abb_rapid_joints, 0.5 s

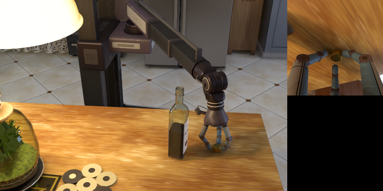R joints 59 228 198 0 -76 -80, 524 -795 26, 12 -21 -97, 93 37 4, 46, tips 0 -31 147, 26 15 146, -27 16 146. Torso joints 555. Camera 473 -1832 867, -18 83 -52, 98 20 -2
MoveAbsJ [59.2,228.3,197.6,-0.1,-75.9,-80.5], vmax, fine, tool0;
g_MoveTo 46.1;
Set_thumb [0.0,-31.5,146.5];
Set_index [26.4,15.3,146.5];
Set_middle [-26.9,15.6,146.4];
Set_torso [554.9];

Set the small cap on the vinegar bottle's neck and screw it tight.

MoveAbsJ [59.2,259.2,228.8,0.0,-90.0,-80.1], vmax, fine, tool0;
g_MoveTo 49.8;
Set_thumb [0.0,-32.9,147.2];
Set_index [28.3,16.6,147.0];
Set_middle [-28.7,16.8,146.9];
Set_torso [554.0];
